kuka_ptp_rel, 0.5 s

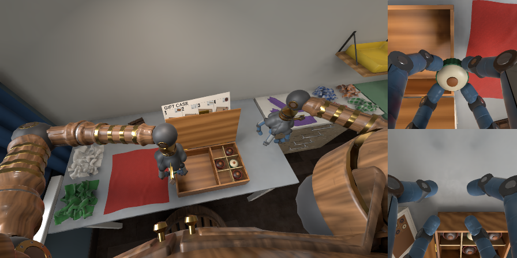R joints 94 81 -110 122 71 -78 -103, 455 -506 186, 0 1 -100, -70 72 0, 65, tips 0 -42 179, 42 0 179, 0 42 179, -42 0 179. L joints 34 69 -108 136 64 -94 59, 374 30 203, -2 2 -100, -70 72 3, 45, tips 0 32 178, 32 0 179, 0 -32 179, -32 0 178. Torso joints 477. Base. Camera 104 -17 910, 55 -11 -83, -19 -98 0

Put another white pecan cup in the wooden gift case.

R: PTP_REL {A1 -8.13, A2 -2.22, A3 3.27, A4 -10.01, A5 0.46, A6 1.49, A7 -1.92}
L: PTP_REL {A1 -8.99, A2 -2.97, A3 0.97, A4 -4.05, A5 -1.34, A6 -0.82, A7 5.00}
L: GRIP(29.9)
SET_torso({t1 -0.9})
